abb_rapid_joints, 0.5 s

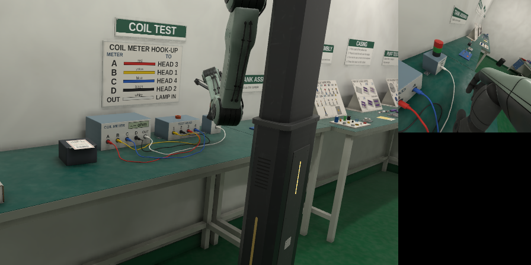R joints 43 6 107 -26 -85 57, 411 -409 127, 16 -2 -99, -19 -98 -1, 30, tips 22 22 131, 22 90 132, 8 52 89, -13 49 80. Torso joints 781. Base. Camera -566 1073 510, 57 -78 -25, -79 -60 8
MoveAbsJ [43.0,6.1,106.5,-26.2,-85.1,57.0], vmax, fine, tool0;
g_MoveTo 30.0;
Set_thumb [21.9,22.3,130.8];
Set_index [21.7,90.5,132.3];
Set_middle [8.2,52.3,89.3];
Set_ring [-13.4,48.8,79.7];
Set_torso [781.5];
Set_base [0.0,0.0,0.0];

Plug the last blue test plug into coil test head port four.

MoveAbsJ [43.0,5.8,107.1,-26.4,-85.4,56.7], vmax, fine, tool0;
g_MoveTo 29.8;
Set_thumb [22.0,21.9,130.8];
Set_index [21.7,90.5,132.4];
Set_middle [7.4,52.7,89.2];
Set_ring [-13.3,48.8,79.8];
Set_base [-0.1,0.0,0.0];
